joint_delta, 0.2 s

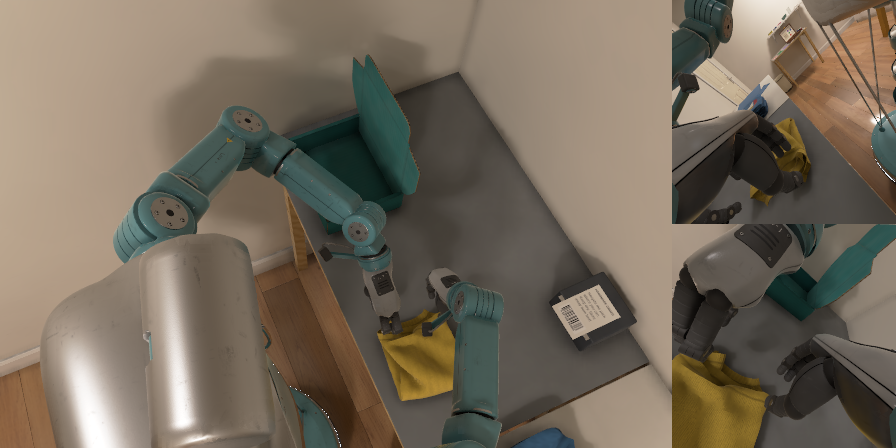R joints 67 2 -81 60 74 -56 -25, 494 73 69, -3 -13 -99, 21 97 -13, 34, tips 15 22 124, 21 71 125, 4 71 125. L joints 56 47 -82 104 92 -41 -49, 377 97 65, 1 -14 -99, -1 99 -14, 34, tips 15 -22 124, 21 -71 125, 4 -72 125. Torso joints 345. Base. Camera 149 -199 1254, 17 40 -90, 92 -40 0

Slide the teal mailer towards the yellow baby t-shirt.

R497531516544506510500499t500500500i500500500m500500500 L541496488522456452571501t500500500i500499500m500500500 B500500500
